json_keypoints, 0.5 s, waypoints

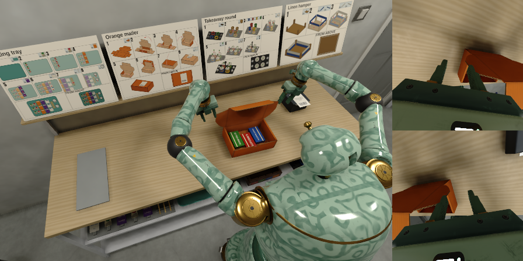R 625 -209 190, 0 25 -97, 1 -97 -25, 48. L 620 214 189, 0 -26 -97, 1 -97 26, 48. Base. Camera -61 456 1007, 59 -15 -79, -25 -97 -1
{"right": {"points": [625.5, -239.7, 305.7, 624.9, -176.3, 198.2, 625.7, -242.6, 181.0]}, "left": {"points": [620.2, 244.8, 305.0, 620.7, 181.0, 197.8, 619.7, 247.0, 180.2]}, "base": [0.0, 0.0, 0.000]}

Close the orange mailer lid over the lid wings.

{"right": {"points": [609.5, -236.1, 304.4, 608.8, -171.4, 197.5, 609.7, -239.1, 179.4]}, "left": {"points": [604.5, 240.8, 303.2, 604.8, 175.9, 196.4, 604.1, 243.3, 178.3]}}
